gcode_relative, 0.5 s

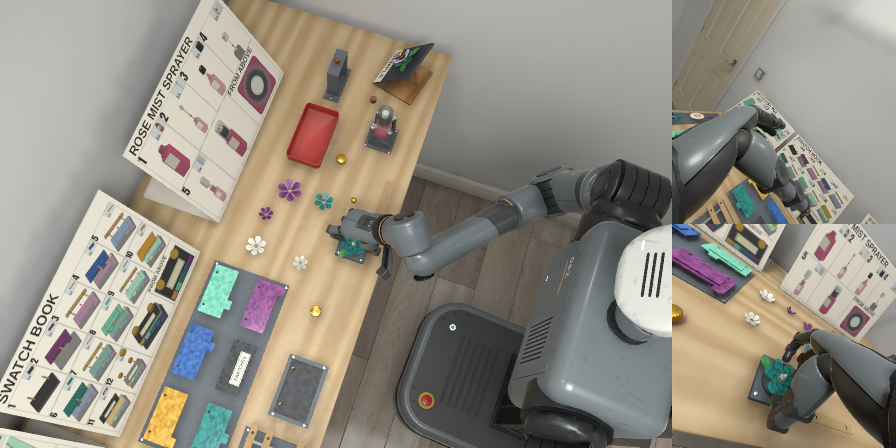R 485 -89 24, 0 2 -100, 99 -14 0, 33, tips 17 13 110, 27 79 111, 6 44 75, -13 40 67. L 397 397 406, 85 -48 -20, -50 -87 -2, 96, tips 17 13 122, 29 -106 123, 6 -107 125, -18 -107 121. Camera 383 289 1346, 11 -29 -95, -92 -39 1

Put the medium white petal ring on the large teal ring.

T1 G91 G1 X37.1 Y14.6 Z35.6 A2.6 B-8.3 C0.8 S28.6
T1 M100 (thumb) -0.1 2.2 -2.0
T1 M100 (index) -0.3 -2.1 -2.0
T1 M100 (middle) 0.0 -1.0 0.6
T1 M100 (ring) 0.0 1.0 -0.1
